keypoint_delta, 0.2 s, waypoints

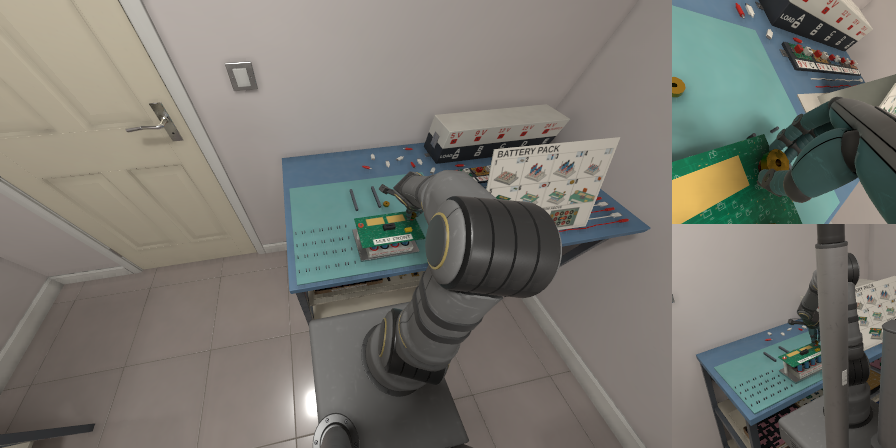R 241 545 453, -1 100 2, 76 0 64, 17, tips 14 25 104, 18 55 105, 3 55 105. Base. Camera 651, 0 79 61, 100 0 0

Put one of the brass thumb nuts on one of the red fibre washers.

R500500501511500529498500470t501513496i499490497m501495498 B500500500
